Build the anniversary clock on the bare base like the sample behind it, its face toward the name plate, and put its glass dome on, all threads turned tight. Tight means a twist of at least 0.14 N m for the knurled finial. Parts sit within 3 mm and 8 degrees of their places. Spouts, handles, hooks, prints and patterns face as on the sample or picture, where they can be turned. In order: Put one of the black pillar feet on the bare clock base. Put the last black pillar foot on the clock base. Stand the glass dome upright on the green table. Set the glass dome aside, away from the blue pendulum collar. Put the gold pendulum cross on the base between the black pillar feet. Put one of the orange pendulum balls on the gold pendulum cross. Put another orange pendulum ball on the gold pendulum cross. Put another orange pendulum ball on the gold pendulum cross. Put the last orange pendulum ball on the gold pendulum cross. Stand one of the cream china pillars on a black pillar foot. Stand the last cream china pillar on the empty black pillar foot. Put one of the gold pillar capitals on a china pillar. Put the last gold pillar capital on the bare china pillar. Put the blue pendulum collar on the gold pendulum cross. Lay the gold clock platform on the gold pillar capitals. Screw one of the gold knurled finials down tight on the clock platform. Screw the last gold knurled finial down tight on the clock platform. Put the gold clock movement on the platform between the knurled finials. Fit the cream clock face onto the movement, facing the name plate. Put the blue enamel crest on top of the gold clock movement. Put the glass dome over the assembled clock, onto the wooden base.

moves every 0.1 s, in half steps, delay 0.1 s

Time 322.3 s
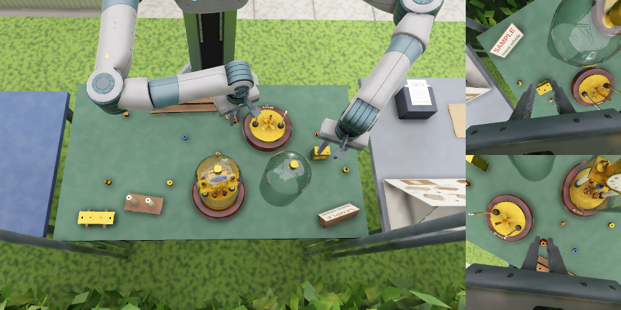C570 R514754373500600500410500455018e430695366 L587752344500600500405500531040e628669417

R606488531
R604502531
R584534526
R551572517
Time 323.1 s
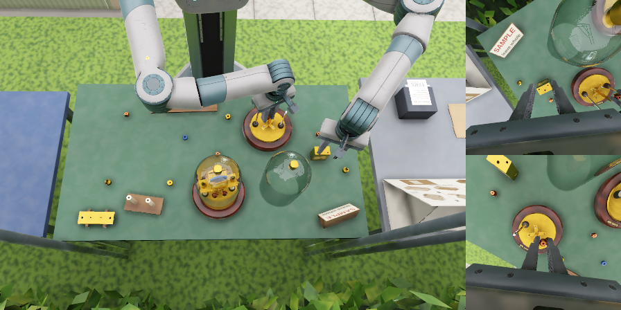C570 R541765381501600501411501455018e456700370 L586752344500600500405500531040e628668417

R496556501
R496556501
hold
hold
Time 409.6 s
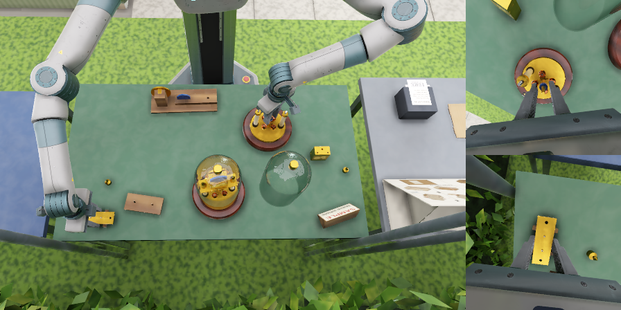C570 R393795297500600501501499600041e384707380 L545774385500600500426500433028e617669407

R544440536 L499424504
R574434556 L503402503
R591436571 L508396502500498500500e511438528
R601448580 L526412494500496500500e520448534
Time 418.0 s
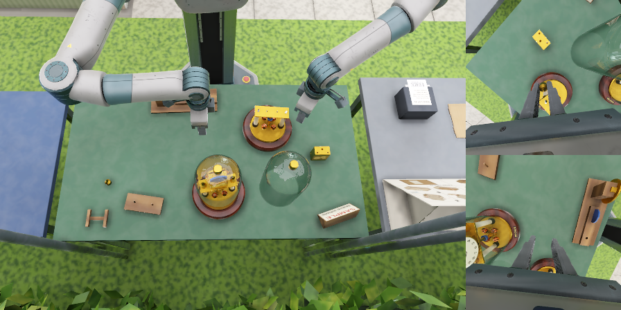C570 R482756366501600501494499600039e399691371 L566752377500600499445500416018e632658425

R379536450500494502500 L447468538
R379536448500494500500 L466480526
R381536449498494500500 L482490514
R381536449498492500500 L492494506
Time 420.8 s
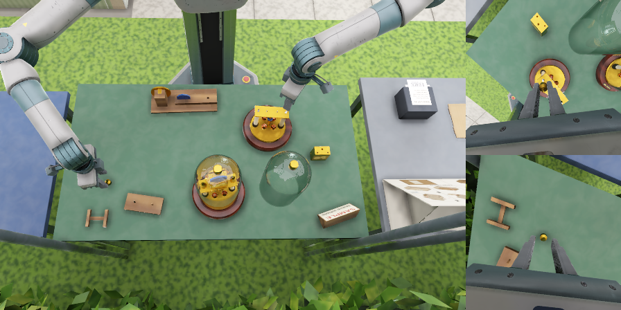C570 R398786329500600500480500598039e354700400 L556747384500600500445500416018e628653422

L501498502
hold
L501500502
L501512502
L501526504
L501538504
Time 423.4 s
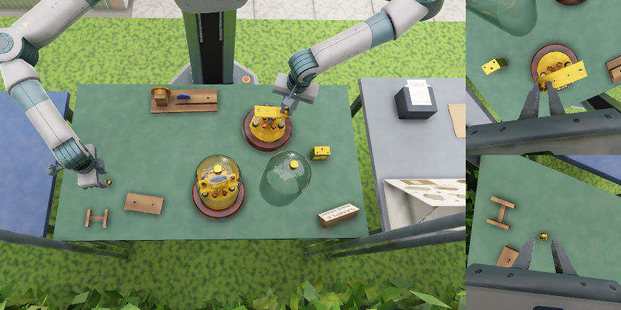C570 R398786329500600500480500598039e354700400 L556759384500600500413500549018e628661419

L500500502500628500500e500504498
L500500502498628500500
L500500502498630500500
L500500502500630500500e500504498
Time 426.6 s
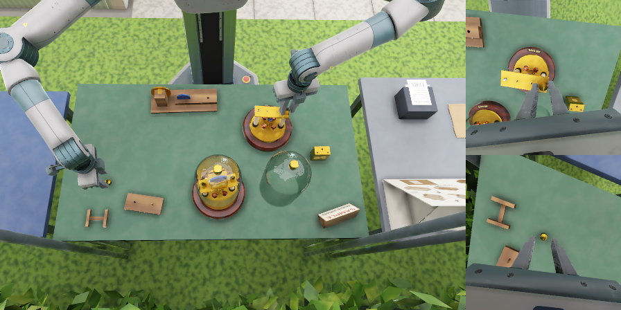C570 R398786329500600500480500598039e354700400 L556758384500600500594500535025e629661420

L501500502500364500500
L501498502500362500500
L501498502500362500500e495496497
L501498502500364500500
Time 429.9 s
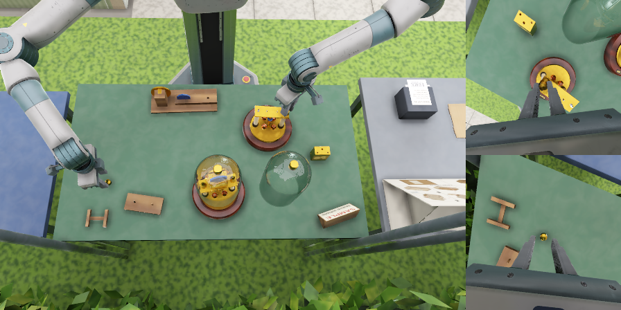C570 R398786329500600500480500598039e354700400 L556758384500600500420500440019e627658419

L501500502500636500500e500508498
L501500502500638500500
L501500502500638500500e499504498
L501500502500636500500
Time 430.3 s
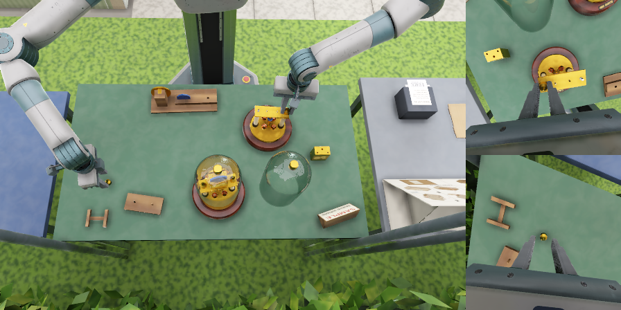C570 R398786329500600500480500598039e354700400 L556758384500600500402500520019e627659419

L501500502500636500500
L501500502500636500500e502506499
L501500502500636500500
L501500502500636500500e500502498
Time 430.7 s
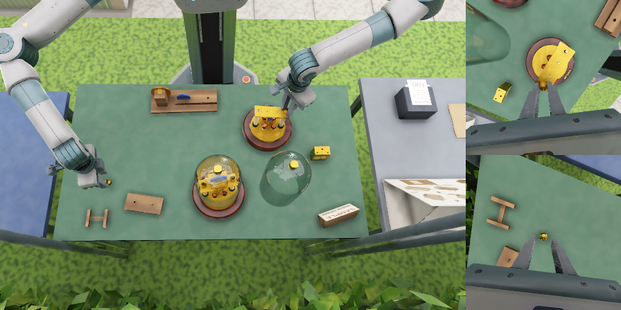C570 R398786329500600500480500598039e354700400 L556758384500600500449500586019e628660420

L501500502500636500500
L501500502500636500500
L501500502500636500500e500506498
L501500502500638500500
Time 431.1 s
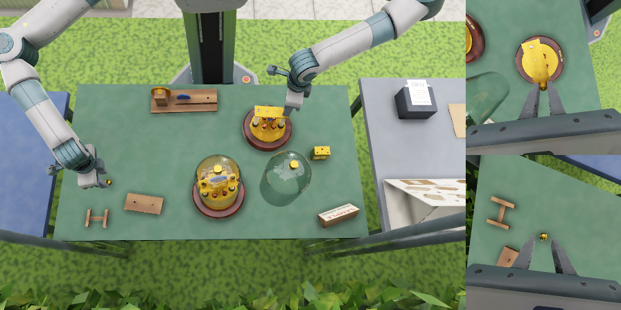C570 R398786329500600500480500598039e354700400 L556758384500600500529500596019e628661420

L501500502500638500500e499502498
L501500502500636500500
L501500502500636500500
L501500502500636500500e500506498
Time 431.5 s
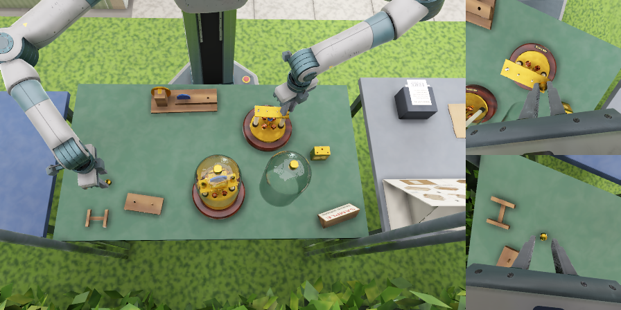C570 R398786329500600500480500598039e354700400 L556758384500600500591500542019e628661420

L501500502500636500500
L501500502500636500500e499500498
L501500502500636500500
L501500502500630500500
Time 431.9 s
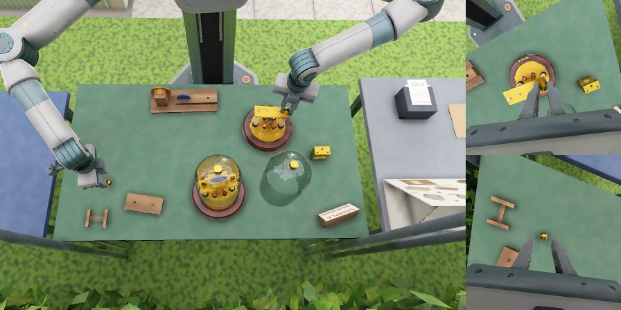C570 R398786329500600500480500598039e354700400 L556758384500600500592500461019e629662420

L501500502500590500500
L501500502500546500500
hold
hold
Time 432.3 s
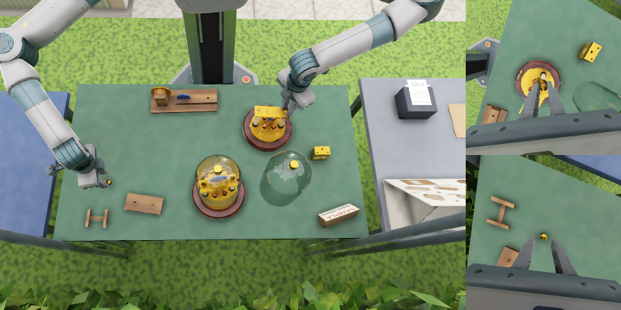C570 R398786329500600500480500598039e354700400 L556758384500600500554500416019e629663420

hold
L501500502500500500510
L501498502500500500506
L500498502500492500500
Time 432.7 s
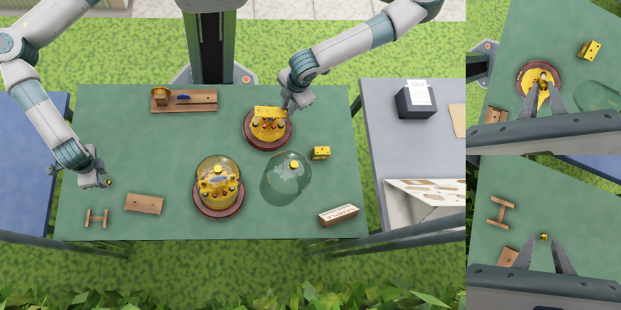C570 R398786329500600500480500598039e354700400 L557758384500600500553500415029e629663420

L500496502500454500500e497494497
L500498502500410500500
L501498502500378500500e498490500
L501498502500366500500
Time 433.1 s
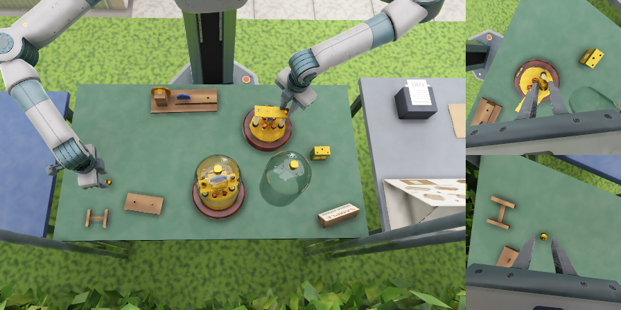C570 R398786329500600500480500598039e354700400 L556758384500600500572500430025e629663420

L501498502500364500500
L500498502500364500500e497498497
L501500502500364500500
L501498502498364500500
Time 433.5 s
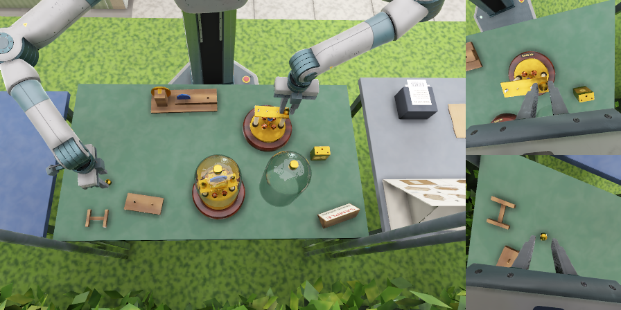C570 R398786329500600500480500598039e354700400 L556758384500600500600500505025e629662420

L501498502500362500500e495498497
L500498502500362500500
L500498502500364500500e491492494
L501500502500364500500
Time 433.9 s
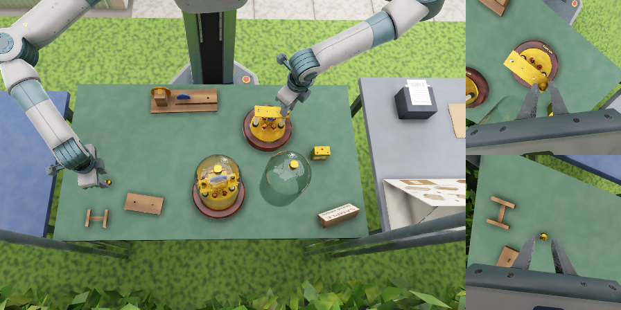C570 R398786329500600500480500598039e354700400 L556758384499600500554500584025e628661420

L501500502500364500500e495494497
L501500502500362500500
L501498502500364500500
L501498502500364500500e497496497
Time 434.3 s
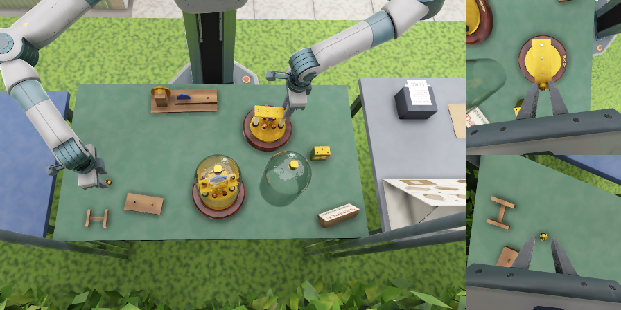C570 R398786329500600500480500598039e354700400 L556758384500600500484500599025e628660420

L501498502500364500500
L501498502500364500500e495490497
L500498502500364500500
L500498502500364500500
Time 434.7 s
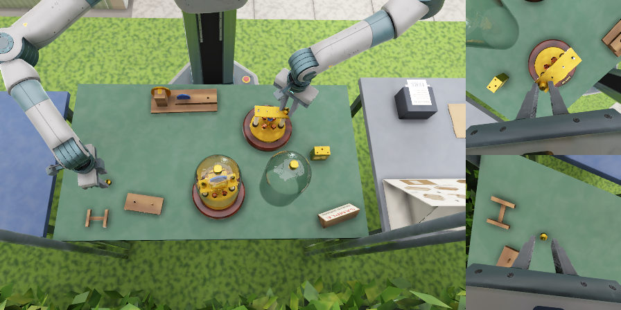C570 R398786329500600500480500598039e354700400 L557758384500600500416500555025e628659419

L501500502500362500500e497496497
L501500502500362502500
L501498502500364502500e496494499
L501498502500364500500
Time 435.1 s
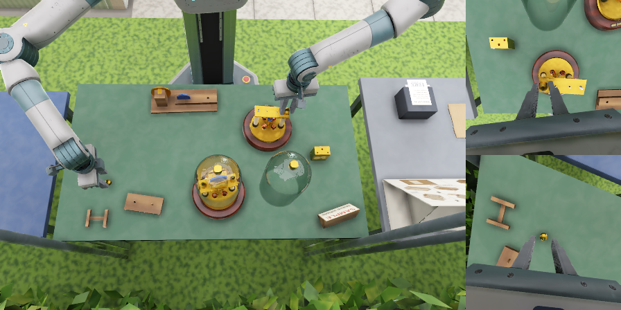C570 R398786329500600500480500598039e354700400 L556758384500600500403500474025e627658419

L501498502500364500500
L500498502500364500500e497494497
L500498502500364500500
L501498502500372500500e495492497
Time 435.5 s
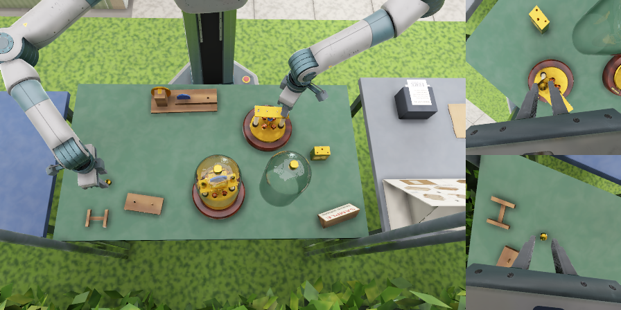C570 R398786329500600500480500598039e354700400 L556758384500600500454500411025e627657419

L501500502500410500500
L501500502500454502500
hold
hold
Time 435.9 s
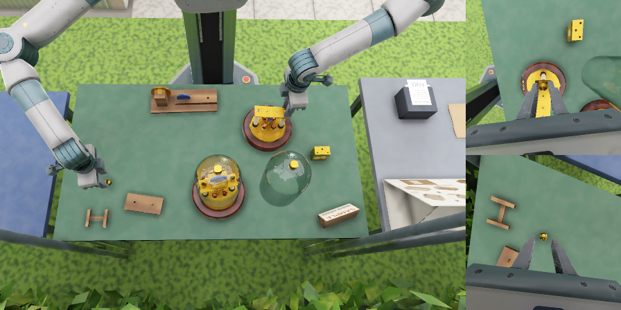C570 R398786329500600500480500598039e354700400 L556758384500600500512500401025e626656419

hold
L501498504500546500475
L501498504500594500500e499504498
L501498502500628500500
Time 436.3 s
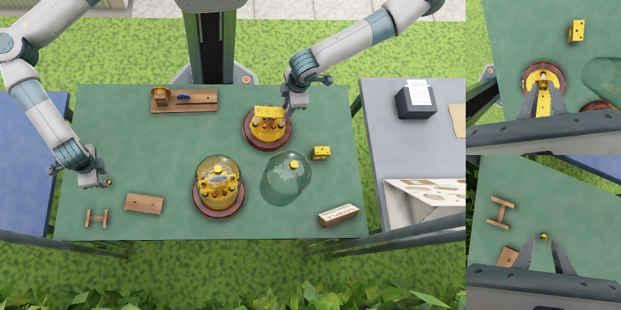C570 R398786329500600500480500598039e354700400 L556758384500600500508500400019e627657419

L501498502498636500500
L501498502498636500500e500506498
L501498502498636500500
L501498502500636500500
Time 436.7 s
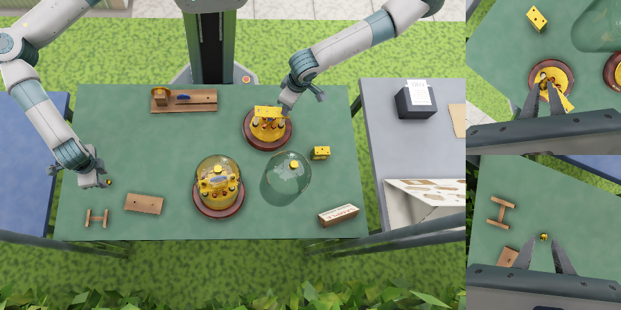C570 R398786329500600500480500598039e354700400 L556758384500600500434500425019e627658419

L501498502500636500500e499506498
L501498502500636500500
L501498502500636500500
L501498502500636500500e500506498
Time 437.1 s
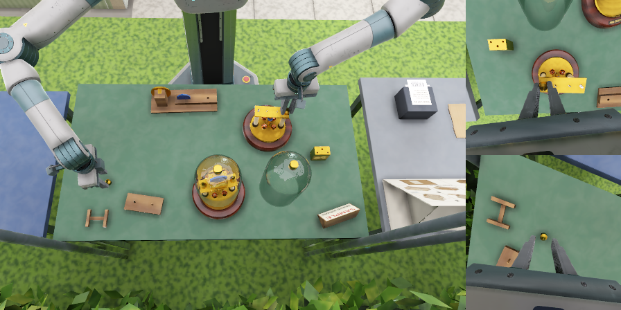C570 R398786329500600500480500598039e354700400 L556758384500600500400500499019e627658419

L501498502500636500500
L501498502498636500500e499502498
L500498502498638500500
L500498502500638500500
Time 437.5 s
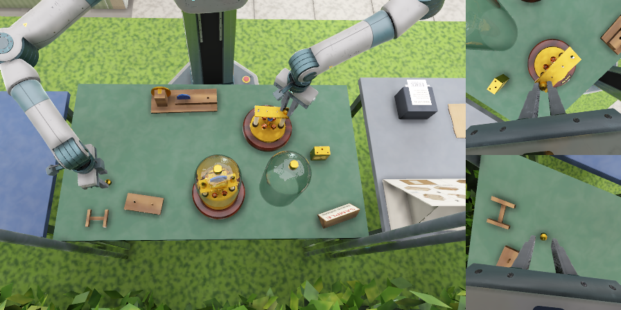C570 R398786329500600500480500598039e354700400 L556758384500600500432500573019e628659420

L500498502500636500500e500506498
L500498502500636500500
L501498502500636500500e502500500
L501498502500636500500
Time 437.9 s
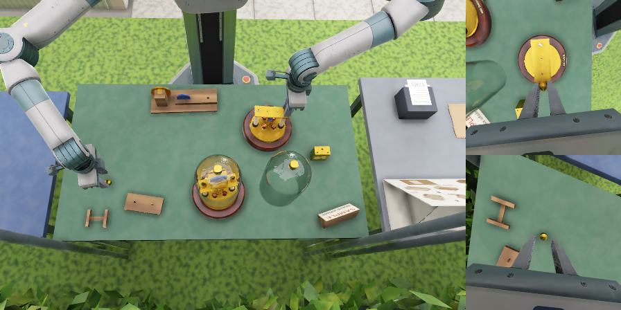C570 R398786329500600500480500598039e354700400 L557758384500600500509500600019e628660419

L501498502500636500500
L501498502500636500500e500506498
L500498502500638500500
L500498502500638500500e500502498
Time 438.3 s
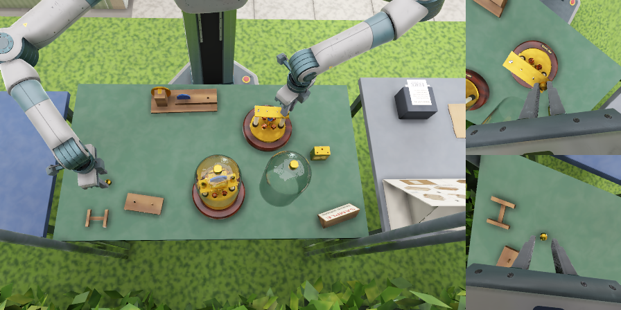C570 R398786329500600500480500598039e354700400 L556758384500600500580500561019e628661420

L500498502500636500500
L501498502500636502500e500504500
L501498504500636502500
L501498504500636500500
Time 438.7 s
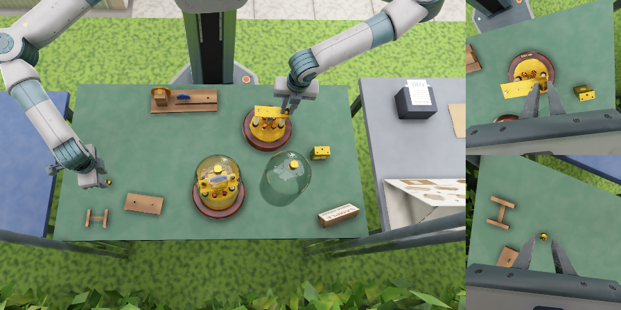C570 R398786329500600500480500598039e354700400 L556758384500600500598500481019e628662419

L501498502500630500500e500506498
L501498502500590500500
L501498502500546500500
hold
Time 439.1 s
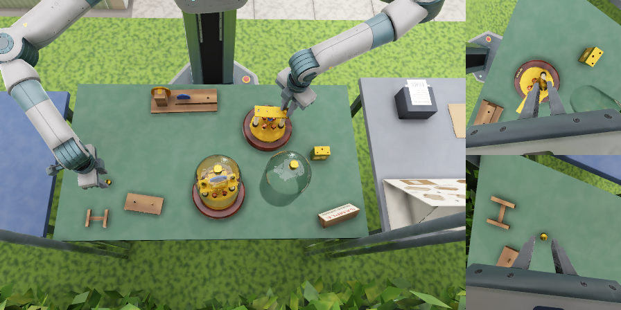C570 R398786329500600500480500598039e354700400 L556758384500600500558500419019e629663420

hold
hold
L501498502500500500510
L501498502500500500507
L501496502
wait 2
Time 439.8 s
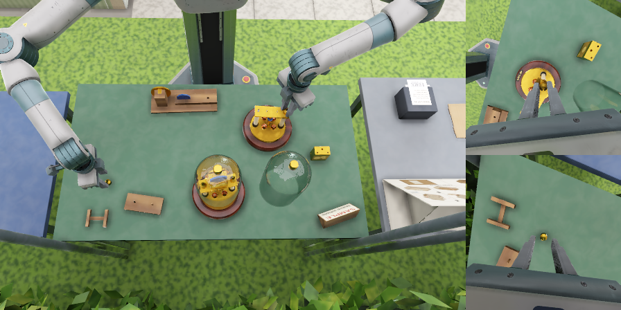C570 R398786329500600500480500598039e354700400 L556758384500600500553500415019e629663420

hold
L500498502500492500500
L500498502500454500500
L500500502500410500500e499498498
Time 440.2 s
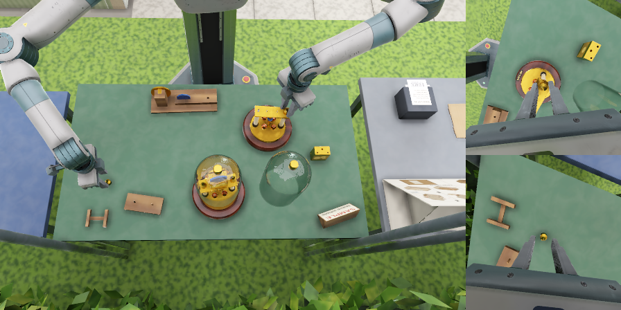C570 R398786329500600500480500598039e354700400 L556758384500600500556500417026e629663420

L501500502500378500500
L501498502500366500500e495494497
L501498502500364500500
L501498502500364500500
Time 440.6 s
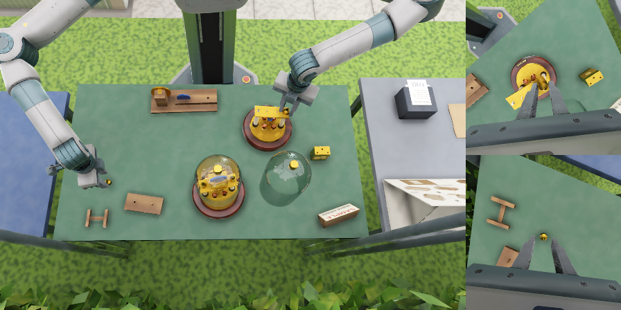C570 R398786329500600500480500598039e354700400 L556758384500600500593500464026e629662420

L501500502500364500500e495496497
L501500502500364500500
L500498502500364500500
L499498504500364500500e497496497
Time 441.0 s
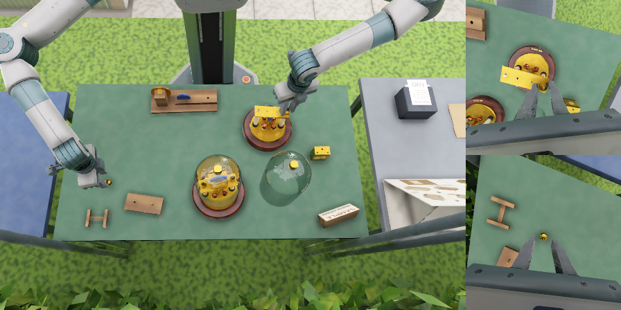C570 R398786329500600500480500598039e354700400 L557758384500600500589500545026e628661420

L501498502500362500500
L501498502500362500500
L501498502500364500500e495496497
L501500502500364500500
